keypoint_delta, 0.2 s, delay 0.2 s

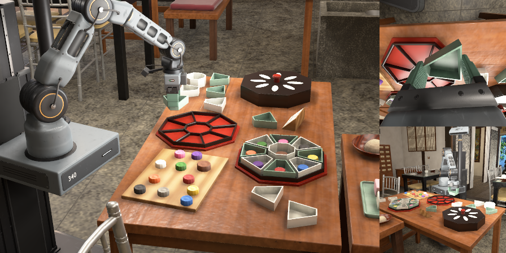R -73 749 1836, 0 100 -1, 6 1 100, 73. Base. Camera 834, -1 42 91, 100 2 0

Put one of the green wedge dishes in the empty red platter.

R500500461559500523442500476
